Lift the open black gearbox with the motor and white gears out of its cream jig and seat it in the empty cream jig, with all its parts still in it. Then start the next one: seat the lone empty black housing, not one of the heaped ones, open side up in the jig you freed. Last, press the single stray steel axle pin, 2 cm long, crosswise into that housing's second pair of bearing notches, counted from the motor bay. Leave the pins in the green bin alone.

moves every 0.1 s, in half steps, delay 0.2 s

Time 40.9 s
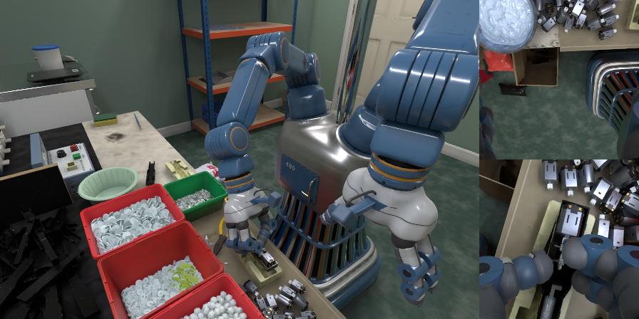C532 R506610347528586457430487429010t500484607i515511605m484522611e516534437 L542574312500600500445500583115t500572616i515429617m485429617e586505374

hold
R501498502m501494496
R499488503
R495474508m501495497
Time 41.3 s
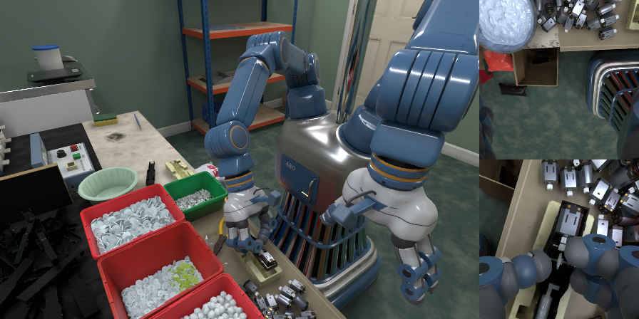C532 R506610347528586457430487429011t500483608i515514607m484520611e516533437 L542574312500600500445500583115t500572616i515429617m485429617e586505374

R489464519
R478460533
R465470553502498499500 L501500502
R454484570
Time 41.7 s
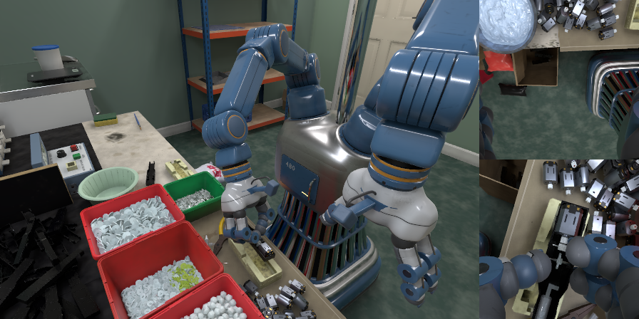C532 R504604350528586456430487430012t500482608i515514607m485520610e516529439 L542574312500600500445500583115t500572616i515429617m485429617e586505374

R448494578502500496500
R449498580
R449500580
R446500579503498498500
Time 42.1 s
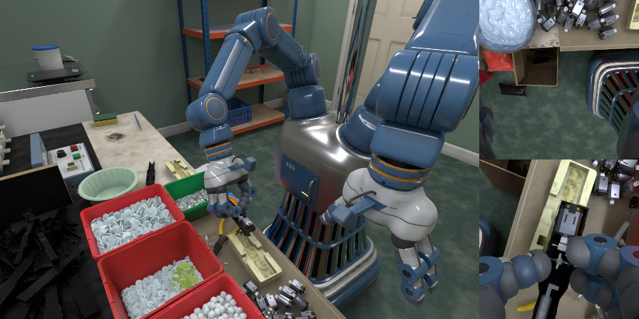C532 R494601365529586457430489429012t500482608i515514607m485520610e509521449 L542574312500600500445500583115t500572616i515429617m485429617e586505375

R446500579
R446500579502498496500
R447498581
R447500581502500499500
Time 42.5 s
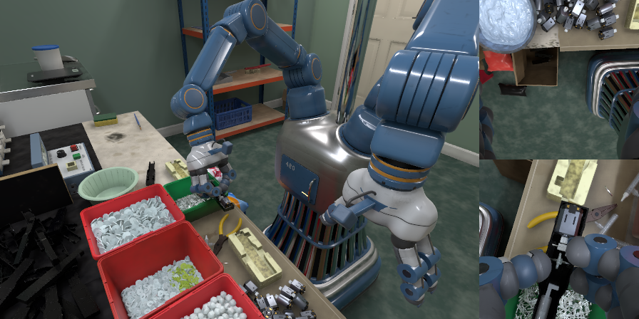C532 R482601382531586459431491428012t500482608i515514607m485520610e502516460 L542574312500600500445500583115t500572616i515429617m485429617e586505375

R448500578503500498500e481492541
R448500578e481496538
R446498579501500497500e481498541
R447500581502500496500
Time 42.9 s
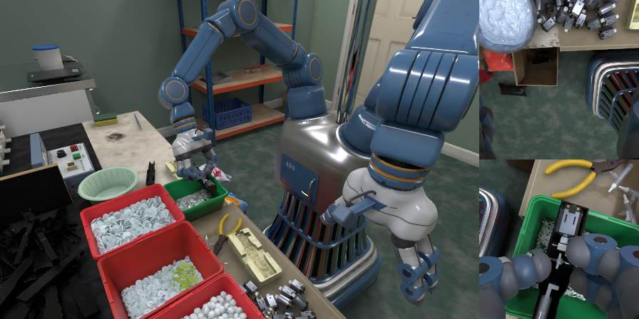C532 R471601399533586460431493428012t500482608i515514607m485520610e496514471 L542574312500600500445500583115t500572616i515429617m485429617e586505375

R449498580
R450502577503498498500
R452510571
R461522558501500497500
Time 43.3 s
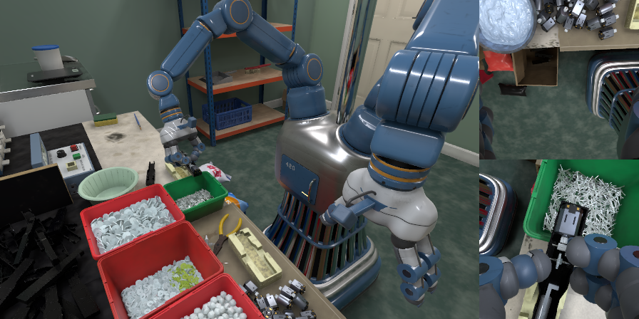C532 R459601417534585461431495428012t500482608i515514607m485520610e492514480 L542574312500600500445500583115t500572616i515429617m485429617e586505375

R474534541
R486540523
R495534510
R496524505
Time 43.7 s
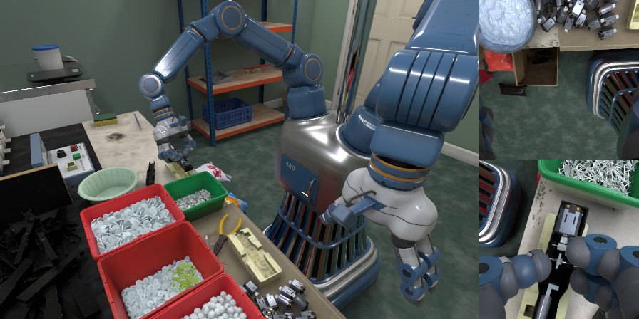C532 R452607428536585462431496428012t500482608i515514607m485520610e487518485 L542574312500600500445500583115t500572616i515429617m485429617e586505375

hold
R500502500
hold
hold
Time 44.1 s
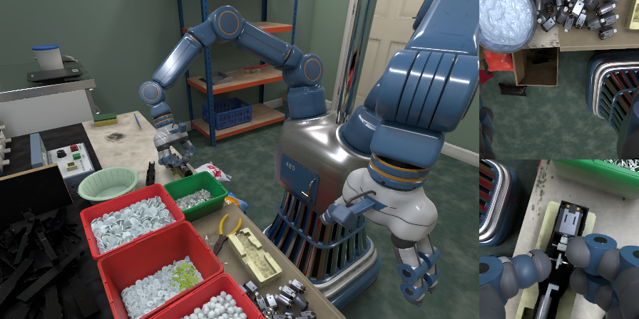C532 R451611429536585462431496428012t500482608i515514607m485520610e485521485 L542574312500600500445500583115t500572616i515429617m485429617e586505375

R500510500
R499520498498498501500
R499522498
R500518500
R500516500
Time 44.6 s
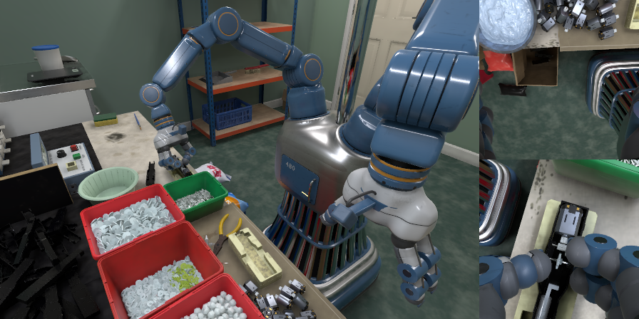C532 R451614429536585461432496427012t500482608i515514607m485520610e484523485 L542574312500600500445500583115t500572616i515429617m485429617e586505375

R500514500
hold
R501502502
hold
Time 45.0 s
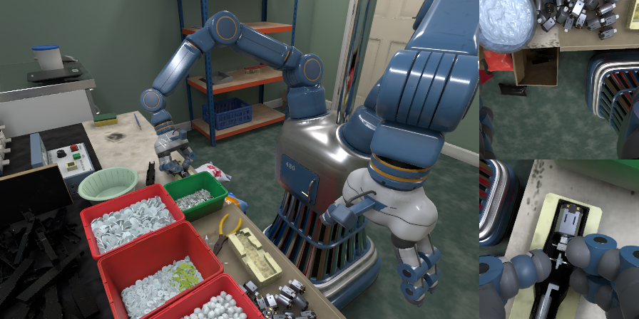C532 R451617429536585461432495427012t500482608i515514607m485520610e483525484 L542574312500600500445500583115t500572616i515429617m485429617e586505375

hold
Rt500502499m500498499
Rt500500501m500499500
Rt500499500i500501500m500501500
Rt500498500i500502500m500502500
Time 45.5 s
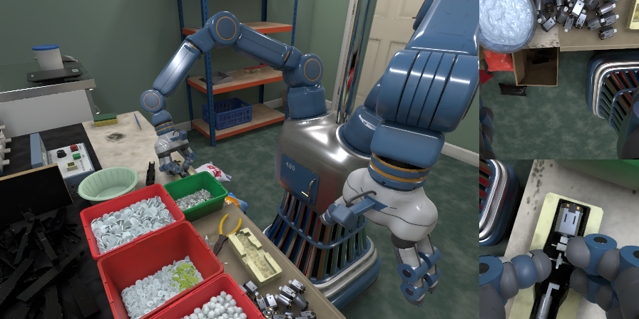C532 R451618429536585461432495427012t500483608i515514607m485520610e483525484 L542574312500600500445500583115t500572616i515429617m485429617e586505375

Rt500497500i500503500m500503500
Rt500496500i500504500m500504500
Rt500493500i500507501m500506500
Rt500493499i500507501m500504499
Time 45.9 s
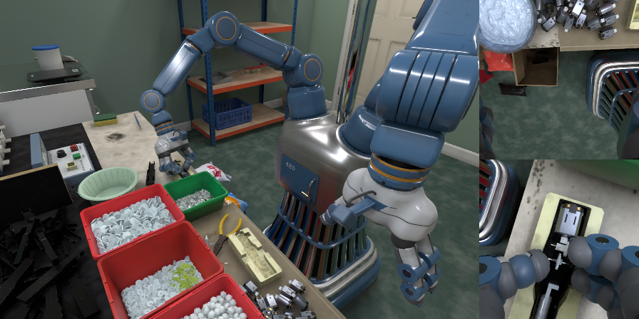C532 R451618429536585461432496427015t500481608i515516607m485522610e483525484 L542574312500600500445500583115t500572616i515429617m485429617e586505375

Rt500495499
Ri500504501
Rm500499500
hold
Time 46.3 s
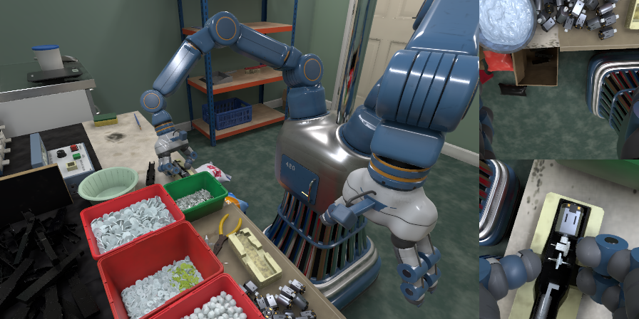C532 R451618429536585461432496427027t500474608i515522608m485526610e483525484 L542574312500600500445500583115t500572616i515429617m485429617e586505375

Rt500500501i500501501
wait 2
R500488500t500501500
R500472500
R500456500
R501448502
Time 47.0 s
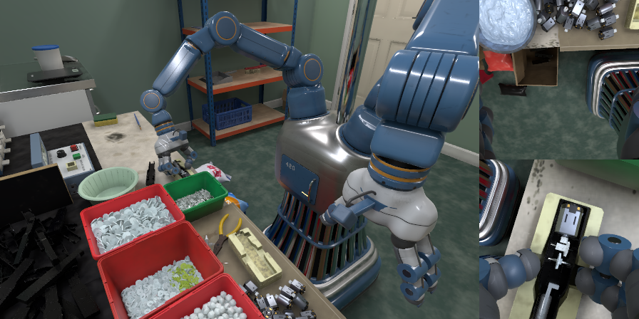C532 R451617429536585461432496427028t500474608i515524609m485525610e483525484 L542574312500600500445500583115t500572616i515429617m485429617e586505375

R501456502
R500468500
R500482500
hold
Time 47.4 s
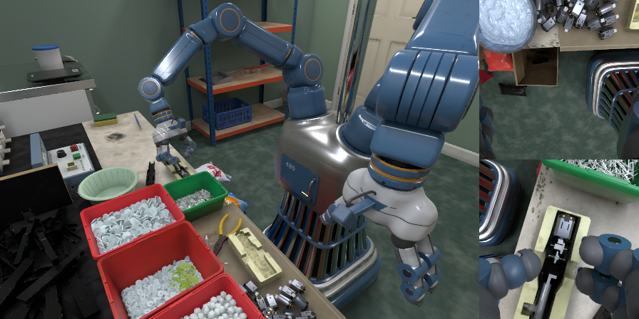C532 R451607429536585461432495427027t500475608i515524609m485525610e486519486 L542574312500600500445500583115t500572616i515429617m485429617e586505375

hold
hold
R496502500501510502500t500506500i500494500m500494500
R488502500501520502500t500511500i500489500m500489500
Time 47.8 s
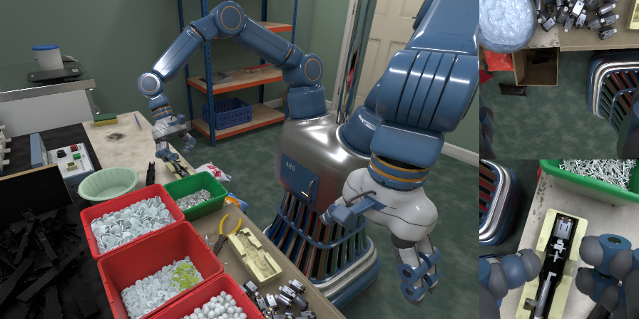C532 R451605429536585461432496427027t500475608i515524609m485525610e487518486 L542574312500600500445500583115t500572616i515429617m485429617e586505375

R484502501501528502500t500502499i500498499m500498499
R482504502501534502500t500502499i500498499m500498499
R482502502501538502500t500504499i500495499m500495499
R481504503501538502500t500504499i500497499m500497499
